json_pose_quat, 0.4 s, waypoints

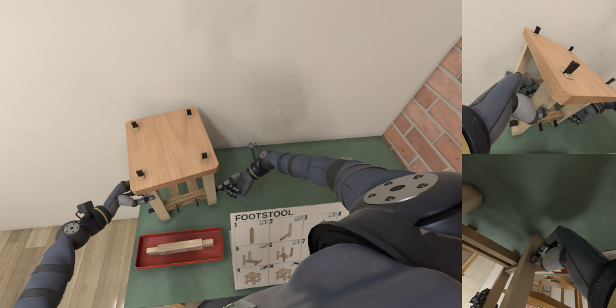R 492 -225 79, 19 98 -6, -3 -5 -100, 0, tips 15 38 125, 17 54 126, 7 44 70, -10 40 62, -21 40 56. L 541 7 204, -18 -89 -43, -98 20 -1, 30, tips 15 -24 124, 21 -68 126, 4 -69 125, -12 -69 122, -28 -64 109. Base. Head -32 52. Camera 115 -40 834, 52 -32 -79, -53 -85 0
{"right": {"position": [0.492, -0.225, 0.079], "rotation": [0.684, -0.723, 0.078, -0.060], "gripper": 0.000, "thumb": [0.015, 0.038, 0.125], "index": [0.017, 0.054, 0.126], "middle": [0.007, 0.044, 0.070], "ring": [-0.010, 0.040, 0.062], "little": [-0.021, 0.040, 0.056]}, "left": {"position": [0.541, 0.007, 0.204], "rotation": [0.413, 0.533, -0.655, 0.341], "gripper": 0.030, "thumb": [0.015, -0.024, 0.124], "index": [0.021, -0.068, 0.126], "middle": [0.004, -0.069, 0.125], "ring": [-0.012, -0.069, 0.122], "little": [-0.028, -0.064, 0.109]}, "base": [0.000, 0.000, 0.000], "head": [-0.555, 0.907]}

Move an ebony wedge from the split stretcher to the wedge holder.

{"right": {"position": [0.491, -0.227, 0.080], "thumb": [0.016, 0.047, 0.122], "index": [0.018, 0.043, 0.122], "middle": [0.007, 0.044, 0.066], "ring": [-0.010, 0.040, 0.060], "little": [-0.021, 0.040, 0.053]}, "left": {"position": [0.541, 0.008, 0.205], "rotation": [0.415, 0.534, -0.654, 0.340], "gripper": 0.015, "thumb": [0.020, -0.059, 0.111], "index": [0.020, -0.048, 0.119], "middle": [0.005, -0.059, 0.122], "ring": [-0.012, -0.064, 0.121]}}
